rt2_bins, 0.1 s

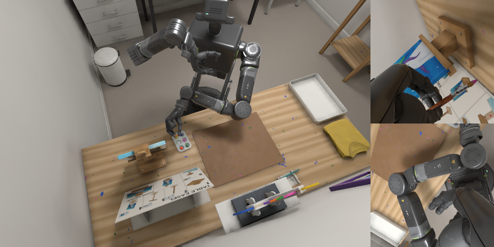R 337 73 460, -45 84 -30, 27 -19 -94, 72, tips 15 3 124, 24 90 126, 6 90 125, -10 41 66, -21 40 59. L 594 -13 160, 77 56 -32, -54 83 14, 4, tips 15 -36 124, 24 -55 125, 6 -55 125, -10 -43 56, -22 -42 51. Base. Camera 955 176 1145, -40 -16 -90, -35 94 -1

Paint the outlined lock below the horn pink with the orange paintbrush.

0 128 128 128 128 128 128 62 128 128 128 128 128 128 128 128 128 128 128 128 128 128 128 130 118 138 139 120 122 255 128 128 128 128 128 128 128 128 128 128 128 128 128 128 128 128 128 128
